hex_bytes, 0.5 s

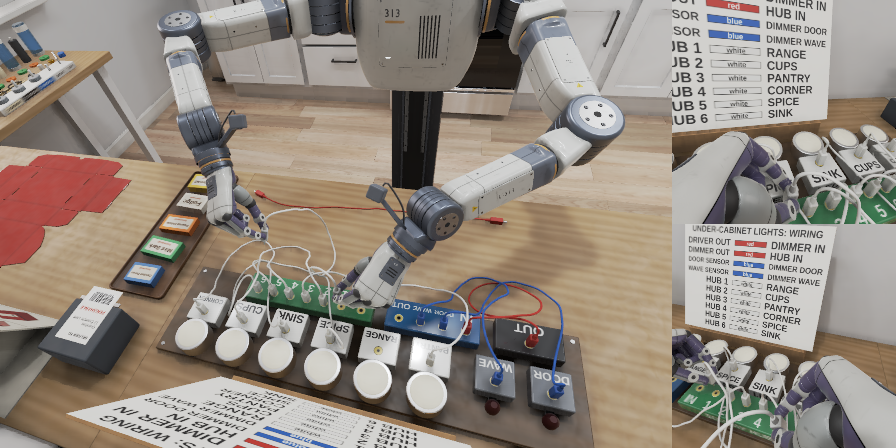R -206 523 449, 54 83 -14, -27 1 -96, 1, tips 10 35 124, 16 56 125, 6 45 62, -11 43 56, -22 42 51. L -61 588 343, -67 72 19, 28 0 96, 0, tips 15 -38 124, 17 -60 126, 6 -45 63, -10 -43 56, -22 -42 51. Base. Camera 1485, -9 75 65, 99 12 0

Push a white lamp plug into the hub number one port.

7F88428147F581F809FF57F67958287EC8718348008008008008008008008008007C2804839800800800FF67FF88C83F7E77778338018017F3800800800800800800800800800
